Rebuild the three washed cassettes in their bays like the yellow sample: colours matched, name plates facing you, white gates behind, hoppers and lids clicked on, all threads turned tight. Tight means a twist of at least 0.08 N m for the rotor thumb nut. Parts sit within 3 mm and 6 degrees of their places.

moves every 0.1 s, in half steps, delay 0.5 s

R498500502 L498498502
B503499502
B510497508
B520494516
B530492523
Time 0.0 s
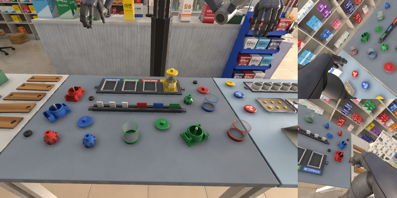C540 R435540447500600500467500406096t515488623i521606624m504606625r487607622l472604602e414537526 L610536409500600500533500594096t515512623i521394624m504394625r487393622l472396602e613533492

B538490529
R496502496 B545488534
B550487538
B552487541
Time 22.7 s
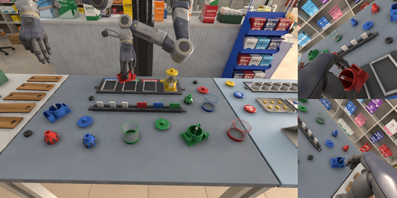C540 R394561392501600500533500406072t515503624i524590626m506591625r490541566l479539560e364506491 L473590408498600499482501598051t515484624i524418625m506418625r490458556l478458551e542554412

L572508498500432498500t500478495e520458490
L570512500500434498500e526476496
L554520500502450500500e524488500
L532530500502470500500e512486498
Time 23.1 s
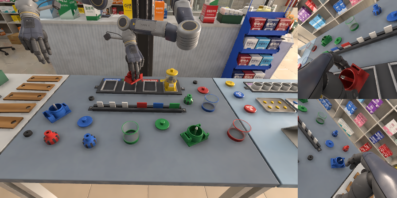C540 R394561392501600500533500406072t515503624i524590626m506591625r490541566l479539560e364506491 L484591408499600499449500586051t517484624i523418625m506418625r490457556l478458551e543535404

L516524500500486500500e500488498
hold
hold
hold
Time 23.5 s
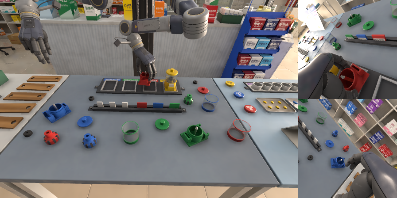C540 R394561392501600500533500406072t515503624i524590626m506591625r490541566l479539560e364506491 L500594407500600500413500549051t516484624i523418625m506418625r490457556l478458551e548529402

L502500502500500498500
L500502500504500498500
L498506500506500498500e490490498
L498508500504500498500e488482496
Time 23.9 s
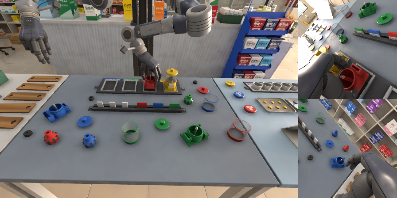C540 R394561392501600500533500406072t515503624i524590626m506591625r490541566l479539560e364506491 L502597407500600500410500543051t516484624i523418625m506418625r490457556l478458551e549527402

L500508500e488486498
L502510502e492488498
L504510502t500478496e494488498
L502510502e492488498
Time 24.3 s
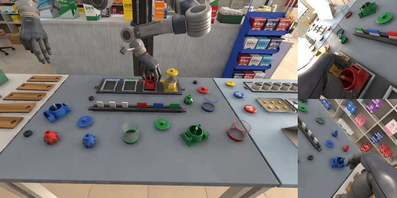C540 R394561392501600500533500406072t515503624i524590626m506591625r490541566l479539560e364506491 L502598407501600502410500543051t516484624i523418625m506418625r490457556l478458551e547527402

L502508502e492486498
L502504502
hold
hold
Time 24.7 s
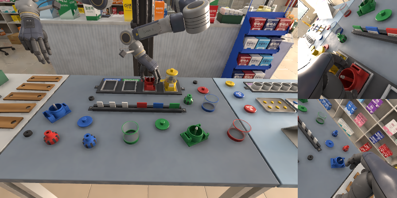C540 R394561392501600500533500406072t515503624i524590626m506591625r490541566l479539560e364506491 L502601407502600503410501543051t516484624i523418625m506418625r490457556l478458551e545524401

hold
hold
L500502502
hold
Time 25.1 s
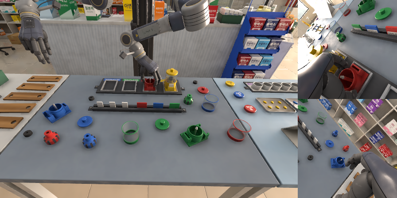C540 R394561392501600500533500406072t515503624i524590626m506591625r490541566l479539560e364506491 L502602407502600503410500543051t515484624i523418625m506418625r490457556l478458551e544522401

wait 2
Le504516502
Le516534504
Lt501481497i500509499m500510498e516538506
R504504494500494500500 Lt500492499i500504500m500504499
R506512482500486500500 L502500502t500501500i500499500m500499500
R510520470500478500500 Lt500502500i499498500m500498500
R514526460500472500500e492528440 L502496502t500503500i499497500m500497500
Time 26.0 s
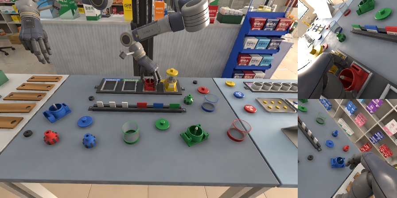C540 R394561392501600500533500406072t515503624i524590626m506591625r490541566l479539560e364506491 L502602407502600503410500543051t515484624i523418625m506418625r490457556l478458551e546526402

R516530456500468500500 L502478502498500502500t500504500i500496500m500496500
R514530454498466502500 L504454502494500504500t500507500i500494500m500495500r500502504l501502502
R514530454498466502500 L512430500494506502500i501498500m500498500r500501503l500501503
R514532454500466500500 L524412498498512500500r500502507l501502506e534442498
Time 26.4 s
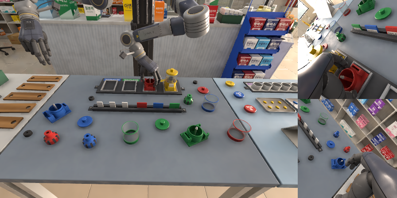C540 R394563389501600500540500408072t515503624i524590626m506591625r490541566l479539560e363510485 L502602407502600503410500543054t515486624i523417625m506417625r490457556l478458551e547528402

R516532454500466500500 L546410494500522500500r500500504l500501504
R516534454498466500500 L566420488500534500500r500500504
R516534454498466500500e522526424 L580432486500540500500r500500502l500500502
R516534454500468502500 L588442484500544500500r500500502
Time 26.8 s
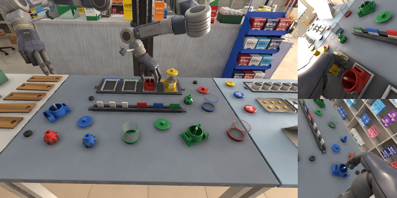C540 R397570378500600500562500421072t515503624i524590626m506591625r490541566l479539560e362518471 L502595407500600500410500543065t515491624i523412625m506412625r490458558l478459552e549525402

R514536458500468502500 L590452484500546500500r500500502
R512538460498470500500 L590460484500546500500l501500501
R508536470498478500500 L590464484500548500500r500501501l501500501e640488636
R506532484500488502500 L592468484500548500500r500501501e632524662
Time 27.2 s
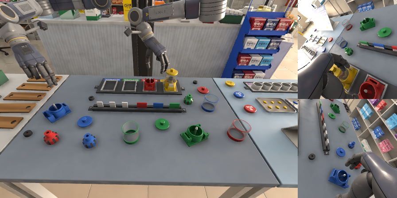C540 R400578367501600500580500440072t515503624i524590626m506591625r490541566l479539560e366525454 L513576404500600500421500561066t515494624i524413625m506412625r490459563l478460557e568509406

R504524494500494502500 L594472484500548500500l500501501e610546680
L598476484500550498500
L600480484500550498500
R498500502 L600482482498550500500
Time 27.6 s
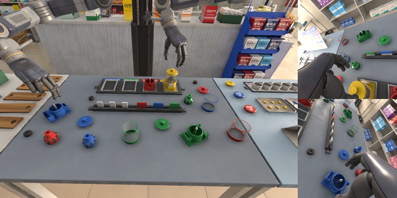C540 R403587357501600500592499461072t515503624i524590626m506591625r490541566l479539560e373530440 L533566400499600500447500585066t515494624i524413625m506412625r490459565l478460558e599501429

L598486480498550500500
L598494480498550500500
L592502482498550500500
L570512488498538498500e496532514
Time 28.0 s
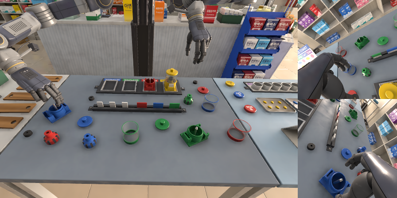C540 R403591356500600501594500465072t515503624i524590626m506591625r490541566l479539560e375531438 L554560396500600501482499598066t515494624i524413625m506412625r490460566l478461560e617509469

L544520494500524498500e498524500
L520514500500512498500e500512500
L504504502
hold
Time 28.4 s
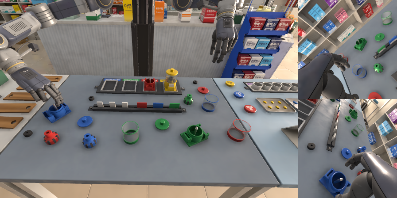C540 R403592356500600501594500465072t515503624i524590626m506591625r490541566l479539560e375532437 L575558391499600500520500598066t515494624i524413625m506412625r490460566l478461560e617518487

hold
hold
hold
L498498502
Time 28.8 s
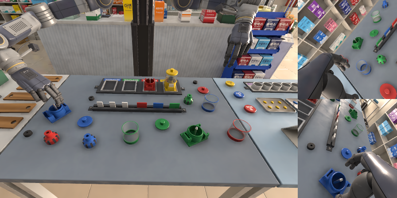C540 R403592356500600501594500465072t515503624i524590626m506591625r490541566l479539560e375532437 L584561390499600500535500594066t515494624i524413625m506412625r490460566l478461560e616521488

hold
R500498502
hold
hold
R502510500498500500500
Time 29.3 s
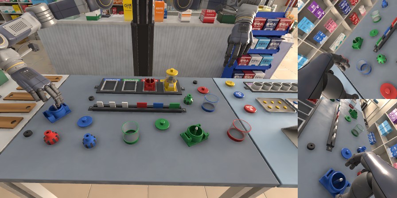C540 R403591356500600501594500465072t515503624i524590626m506591625r490541566l479539560e375532438 L584561390500600500535500594066t515494624i524413625m506412625r490460566l478461560e616521487

R504522500
R504540502e508516494
R500550502t500505500i500496500m500496500e512522490
R500544502m500495500e512524492
R500528502t500505500i500496500m500495500e508514496
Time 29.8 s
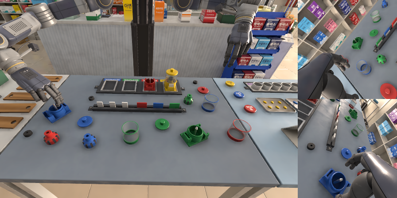C540 R403592356500600500593500465072t515503624i524590626m506591625r490541566l479539560e375532438 L583561390500600500535500594066t515494624i524413625m506412625r490460566l478461560e617521487

R500512502t500505500l500500499
R500502502t500501500l500499500
Ri500499500
Rt500504500i500496500m500496500r500500501
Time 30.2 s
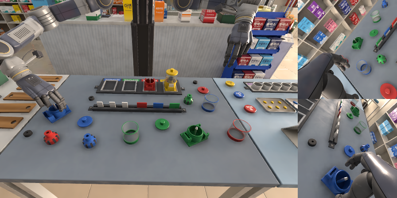C540 R404601356500600500594500465068t515505624i524588626m506588625r490541566l479539560e377537437 L583561390500600500535500594066t515494624i524413625m506412625r490460566l478461560e616521487

Rt500505500i500495500m500495500
Ri500495500m500495500l500501500
Rt500499500i500495500m500498500
Rt500501500i500499500m500499500
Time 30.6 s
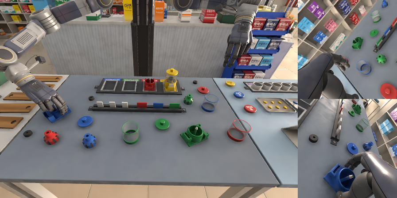C540 R404604356500600500594500465061t515509624i524585626m506585625r490540566l479538560e377537437 L583561390500600500535500594066t515494624i524413625m506412625r490460566l478461560e616521487

Rt500510499i499497499m500496499r500500498l501500499
Rt501519498i499494499m500492498r500500497l501500497
Rt501523497i499490499m500490498
Rm500490498r500500497l501500497
Rt501522496i499488499m500488497r500500497
